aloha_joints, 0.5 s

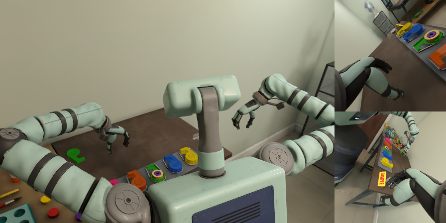R joints 141 123 -105 115 163 -95 -26, 422 -364 122, 0 0 -100, 26 97 0, 30, tips 12 18 105, 18 61 105, 3 60 106. L joints 131 81 -102 115 134 -49 -7, 531 131 68, 0 0 -100, -35 94 0, 60, tips 13 -3 105, 18 -76 105, 3 -76 105. Torso joints 77. Base. Camera -262 341 689, 78 -40 -49, -43 -90 6
[2.287, 1.405, -1.786, 2.004, 2.342, -0.857, -0.123, 0.74, 0.013, -0.003, 0.105, 0.018, -0.076, 0.105, 0.003, -0.076, 0.105, 2.465, 2.150, -1.829, 2.002, 2.851, -1.665, -0.461, 0.37, 0.012, 0.018, 0.105, 0.018, 0.061, 0.105, 0.003, 0.060, 0.106, 0.077, 0.000, 0.000, 0.000]

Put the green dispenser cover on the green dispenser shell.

[2.134, 1.478, -1.712, 1.696, 2.552, -1.046, -0.399, 0.74, 0.013, -0.003, 0.105, 0.018, -0.076, 0.105, 0.003, -0.076, 0.105, 2.465, 2.149, -1.830, 2.002, 2.850, -1.663, -0.461, 0.37, 0.012, 0.017, 0.105, 0.018, 0.061, 0.105, 0.004, 0.061, 0.106, 0.077, 0.000, 0.000, 0.000]
